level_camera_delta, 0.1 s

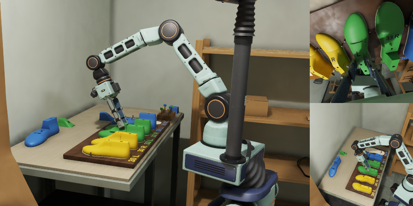R -127 401 1397, 44 87 -22, 29 10 95, 31. Base. Camera 507, 1 22 98, 100 -3 0

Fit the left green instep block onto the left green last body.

R500507500500500500470 B500500500
